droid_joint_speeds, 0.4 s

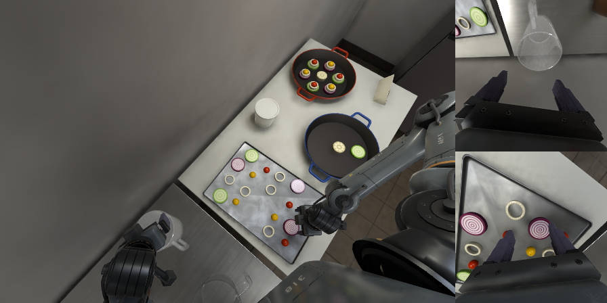R joints 38 70 -122 130 -15 -55 58, 77 -281 1071, 0 0 -100, -81 59 0, 70. L joints -19 -9 -7 144 -48 -106 46, 335 144 1291, 42 0 -91, 0 100 0, 94. Torso joints 786. Base. Head -35 69. Camera 206 -32 1893, 30 -21 -93, -57 -82 0

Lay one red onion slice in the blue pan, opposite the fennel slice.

[-0.06, -0.28, -0.01, -0.12, -0.01, -0.12, 0.13, 0.26, 0.00, 0.00, 0.00, 0.00, 0.00, 0.00, 0.00, 0.00, 0.000, 0.000, 0.000, 0.000, 0.00, 0.00]
